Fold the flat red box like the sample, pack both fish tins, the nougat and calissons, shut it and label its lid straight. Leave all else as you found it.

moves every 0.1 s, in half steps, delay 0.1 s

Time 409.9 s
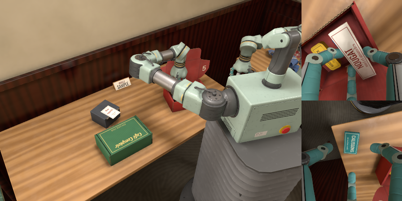C542 R623715534500600500400500508083t500450647i542524646m458525647e692642536 L539723532500600500404500472039t500533647i521487645m477487645e487655482

L526498509
hold
L501496498
hold
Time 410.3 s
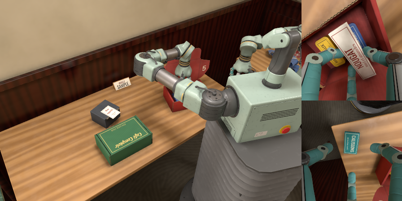C542 R623715534500600500400500508083t500450647i542524646m458525647e692642536 L544724534500600499405500469039t500533647i521487645m477487645e492656488

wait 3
L498498496
hold
hold
L500498497
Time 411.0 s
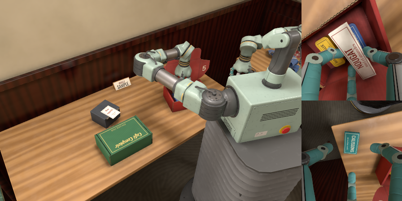C542 R623715534500600500400500508083t500450647i542524646m458525647e692642536 L543724534500600500405500469039t500533647i521487645m477487645e492656487

hold
hold
L501516498
L503536500
L503552500
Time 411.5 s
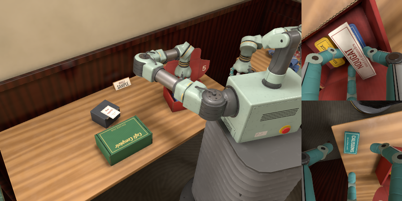C542 R623715534500600500400500508083t500450647i542524646m458525647e692642536 L543725534500600500405500469039t500533647i521487645m477487645e491657487

L502558501503500500500
L500556500
L500554497
L500546497
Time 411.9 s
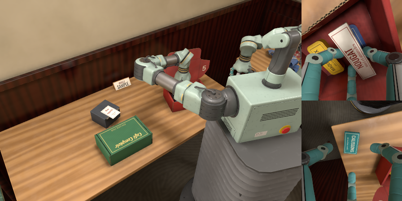C542 R623715534500600500400500508083t500450647i542524646m458525647e692642536 L543735534500600500405500469039t500533647i521487645m477487645e492663488

L501536498
L501522498
hold
hold
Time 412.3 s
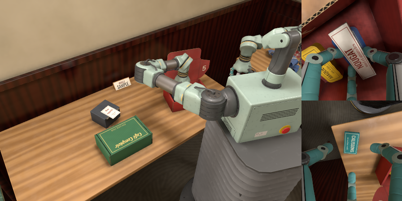C542 R623715534500600500400500508083t500450647i542524646m458525647e692642536 L543741534500600501405500469039t500533647i521487645m477487645e492667488

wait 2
R501504498500494500500t500492500i508504500m492504500 L501480496t500494498i499504499m500503499
R498512499500488500500t500484500i515509500m485508500 L501462496t500500499i499500500m501500500e500472503
R498520499500484500500t500485500 L501436496t500501500i501499500m499499500
R498522499500482500500i508505500 L500418494t500502500i503499500m497499500
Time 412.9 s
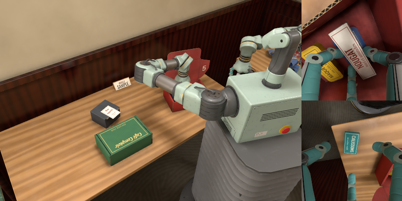C542 R623716534500600500400500506099t500442647i549528647m451529647e692642536 L544739534500600501405500469040t500534647i521487645m477487645e492666488

R500526500500478500500 L490404484t500503500i504499500m496498500
R497528500500476500500 L478402471t500505500i509496501m492496501
R497530500500476500500 L452420449t500502500i508496501
R497528500500476500500 L432446432i507497501m495497501
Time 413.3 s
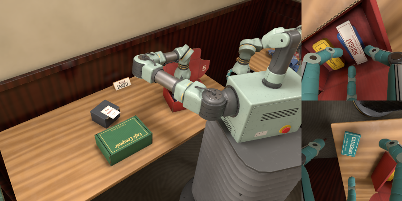C542 R623720534500600500400500494116t500434647i557533647m443533647e691645537 L542725532500600501405500469050t500538647i525485646m473484645e490657485

R497526500500476500500 L418466421t500499500
R497526500500478500500 L415476418i502499500m498499500
R498526499500478500500 L418478423
R500524500502480501500 L426480430
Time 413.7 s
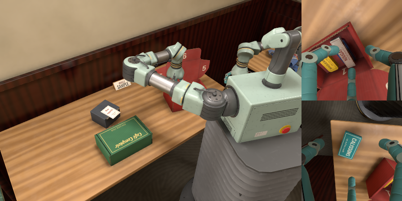C542 R622725534500600500402500480116t500434647i557533647m443533647e690647538 L530718520500600501405501469058t500538647i532482647m468482646e480652471

R500520500502482501500 L439484439
R500518500500484500500 L449486449
R500512500 L469490466
R500506500500494500500
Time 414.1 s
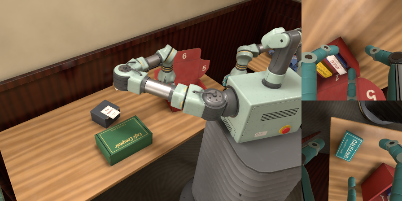C542 R622729535500600500405500469116t500434647i557533647m443533647e689649538 L518715510500600501405501469059t500538647i532481646m467481646e473652456

hold
hold
R503498497
hold
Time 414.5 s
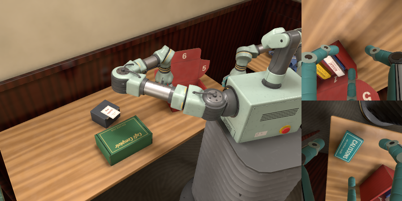C542 R621730535500600500406500467116t500434647i557533647m443533647e688650538 L516715507500600501405500469059t500538647i532481646m467481646e472652453

hold
R489520507
R478544513
R474568515
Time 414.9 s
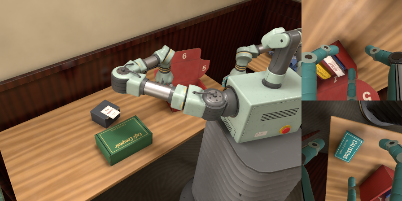C542 R621731535500600500406500467116t500434647i557533647m443533647e688650539 L516715507500600501405500469059t500538647i532481646m467481646e472652453

R478576510e467552511
R488570505e474548507
R496558502e483536504
R501536498 Le503494505
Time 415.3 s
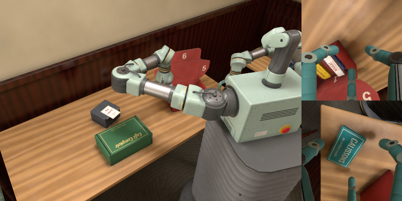C542 R617743537500600499406500467116t500434647i557533647m443533647e683658540 L516715508500600501405500469059t500538647i532481646m467481646e472651453

R501518498
R501502498
hold
L501498498
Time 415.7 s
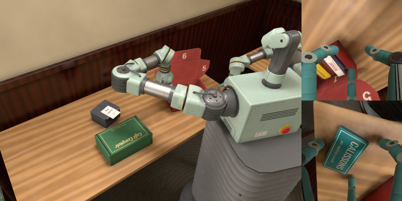C542 R617748537500600500406500467116t500434647i557533647m443533647e681661541 L516715507500600501405500469059t500538647i532481646m467481646e472651453

hold
Rt500508500i496498500m504498500
hold
Rt500505500i496498500m504497500
Ri496497500m504497500
